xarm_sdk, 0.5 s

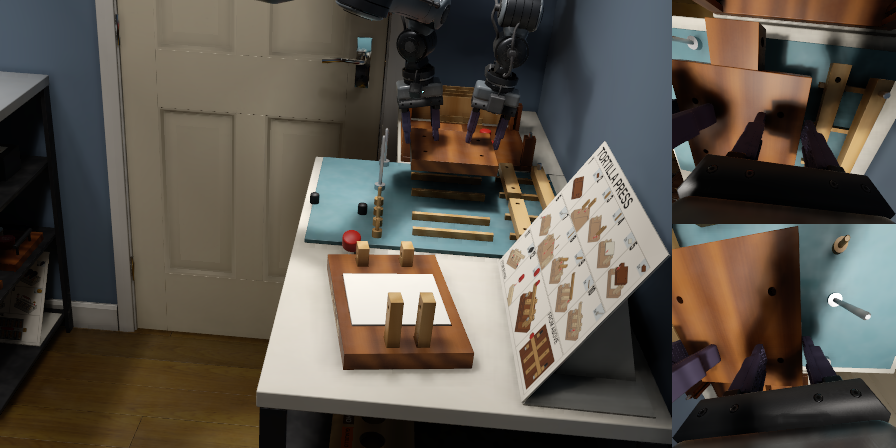R 347 86 127, 12 9 -99, -78 -61 -15, 51. L 460 159 127, -13 -7 -99, 87 47 -15, 51. Base. Camera 1187 -1436 759, -51 74 -45, 81 59 5
right.set_servo_cartesian([346.7, 86.4, 126.9, -171.5, 0.1, -52.1])
right.set_gripper_position(461)
left.set_servo_cartesian([460.3, 159.4, 126.7, -171.5, -0.1, 118.2])
left.set_gripper_position(459)
base.move(0.0, 0.0, 0.0)

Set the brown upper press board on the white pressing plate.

right.set_servo_cartesian([356.5, 92.3, 131.7, -169.1, -0.2, -51.7])
right.set_gripper_position(418)
left.set_servo_cartesian([450.7, 152.8, 127.5, -169.1, 0.1, 116.9])
left.set_gripper_position(418)
base.move(3.5, -10.3, 0.0)
